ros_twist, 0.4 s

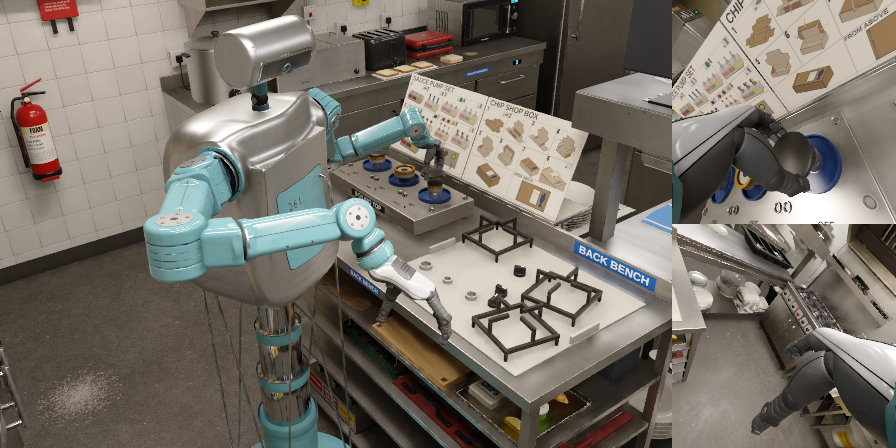R 491 -282 319, 0 0 -100, 100 0 0, 96, tips 15 -12 123, 21 106 124, 4 106 125. L 184 688 168, 0 0 -100, -15 -99 0, 68, tips 15 -4 125, 21 -87 126, 3 -87 125. Base. Camera 817 -1127 1006, -43 77 -47, 89 46 -5

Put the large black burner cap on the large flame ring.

right_twist: {linear: {x: 0.000, y: 0.000, z: 0.000}, angular: {x: 0.00, y: 0.00, z: 0.00}}
right_gripper: {position: 0.096}
right_thumb: {thumb_x: 0.000, thumb_y: 0.000, thumb_z: 0.000}
right_index: {index_x: 0.000, index_y: 0.000, index_z: 0.000}
right_middle: {middle_x: 0.000, middle_y: 0.000, middle_z: 0.000}
left_twist: {linear: {x: -0.194, y: 0.145, z: 0.001}, angular: {x: 0.01, y: 0.00, z: 0.70}}
left_gripper: {position: 0.054}
left_thumb: {thumb_x: 0.000, thumb_y: 0.000, thumb_z: 0.000}
left_index: {index_x: 0.000, index_y: 0.000, index_z: 0.000}
left_middle: {middle_x: 0.000, middle_y: 0.000, middle_z: 0.000}
cmd_vel: {linear: {x: 0.000, y: 0.000}, angular: {z: 0.000}}
